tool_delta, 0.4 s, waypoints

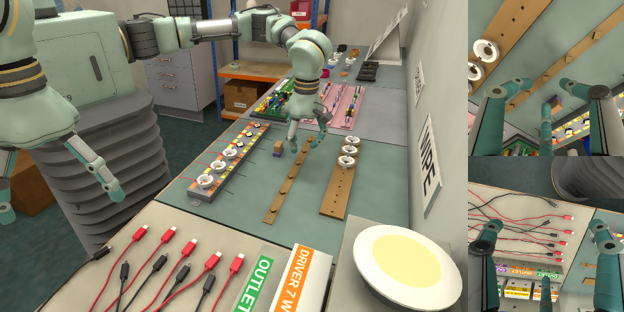R -261 247 309, 0 100 0, 73 0 69, 142, tips 0 -82 147, 71 41 147, -71 41 147. L 159 392 629, -1 100 0, -64 0 -77, 50, tips 0 33 147, 28 -16 147, -28 -16 147. Base. Camera 470, -3 56 83, 100 6 0

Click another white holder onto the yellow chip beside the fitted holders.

R500500500500500500500 L592442509500501499501t500499500i500500500m500500500 B500500500
